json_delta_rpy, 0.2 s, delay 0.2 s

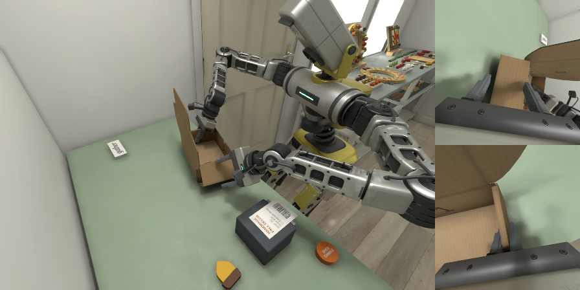R 487 -199 27, 48 -1 -88, -1 -100 0, 9. L 487 101 92, 47 -59 -66, -1 -75 66, 70. Base. Camera 688 545 580, -30 -73 -61, -93 37 1

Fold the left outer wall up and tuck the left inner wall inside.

{"right": {"grip": 0.00}, "left": {"position": {"x": 2.4, "y": -17.4, "z": -8.4}, "rotation": {"roll": -0.3, "pitch": 0.0, "yaw": -0.1}}}
